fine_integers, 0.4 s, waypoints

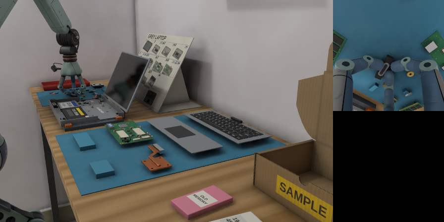R 338 295 8, 0 0 -100, 96 27 0, 14, tips 0 -18 133, 11 7 133, -11 8 132. Base. Camera 99 -1183 345, 41 87 -28, 90 -43 -2
33850,29466,757,-18998,-25018,58,1403,0,-1814,13281,1085,734,13253,-1139,783,13220,0,0,0

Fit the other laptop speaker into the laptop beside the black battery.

33203,26944,2560,-19166,-24788,129,1026,0,-1545,13167,1083,597,13177,-1112,667,13138,-15,-7,-2
